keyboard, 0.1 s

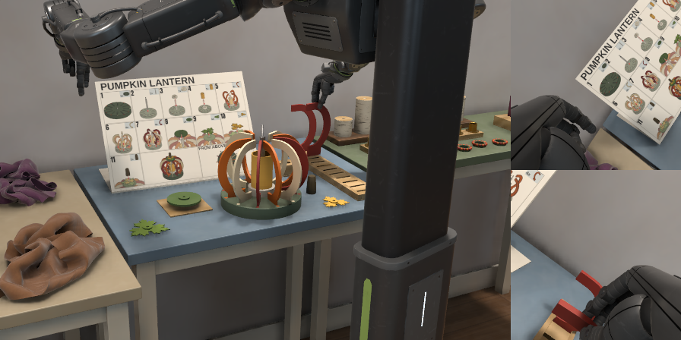R 185 485 1853, -17 99 2, -43 -9 90, 1, tips 12 32 105, 20 45 106, 5 46 105, -8 33 49, -18 34 44. L -388 361 1507, 0 100 0, 10 0 -100, 45, tips 13 0 104, 13 -79 105, 6 -37 62, -8 -34 55, -18 -32 50. Base. Camera 1472, 0 35 94, 100 -1 0

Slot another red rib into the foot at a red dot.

R> a1 r9 s1 x1 ring -1 1 -1
